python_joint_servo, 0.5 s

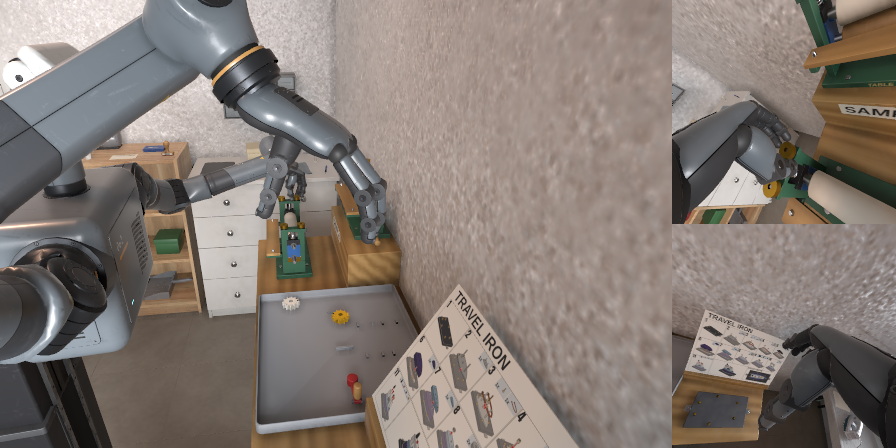R joints 38 122 11 120 111 -97 62, 412 -331 590, 0 0 -100, 91 -42 0, 96, tips 17 -13 122, 29 106 123, 6 107 125, -18 107 121. L joints 7 61 12 82 36 -73 38, 517 684 197, 0 -1 -100, -67 -74 1, 29, tips 17 -24 123, 26 -70 125, 6 -69 124, -13 -40 65. Torso joints 755. Base. Camera 339 -730 775, 20 87 -44, 97 -22 1
right.servo_j([0.662, 2.124, 0.197, 2.086, 1.929, -1.689, 1.076])
right.gripper.move(0.096)
right.move_thumb(0.017, -0.013, 0.122)
right.move_index(0.029, 0.106, 0.123)
right.move_middle(0.006, 0.107, 0.125)
right.move_ring(-0.018, 0.107, 0.121)
left.servo_j([0.117, 1.069, 0.206, 1.439, 0.636, -1.281, 0.666])
left.gripper.move(0.029)
left.move_thumb(0.017, -0.024, 0.123)
left.move_index(0.026, -0.070, 0.125)
left.move_middle(0.006, -0.069, 0.124)
left.move_ring(-0.013, -0.040, 0.065)
torso.move(0.755)
base.move(0.000, 0.000, 0.000)

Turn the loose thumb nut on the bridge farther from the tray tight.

left.servo_j([0.588, 0.921, -0.059, 1.008, 0.181, -1.797, 1.599])
left.gripper.move(0.027)
left.move_thumb(0.017, -0.025, 0.123)
left.move_index(0.026, -0.068, 0.125)
left.move_middle(0.006, -0.068, 0.124)
left.move_ring(-0.013, -0.040, 0.066)
